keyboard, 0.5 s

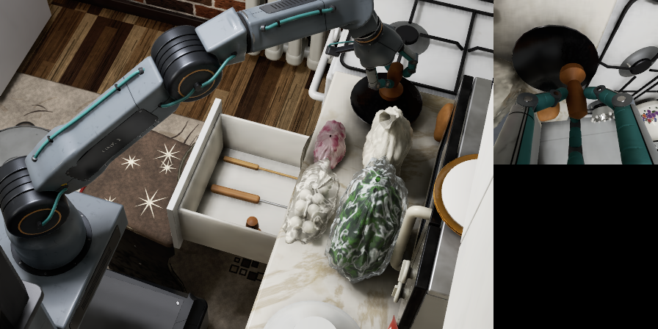R 289 1229 1014, 46 89 7, 54 -34 77, 28, tips 0 -22 145, 20 11 145, -19 10 146. Camera 1703, -1 84 54, 100 1 0

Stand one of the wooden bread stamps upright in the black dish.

> f9 x15
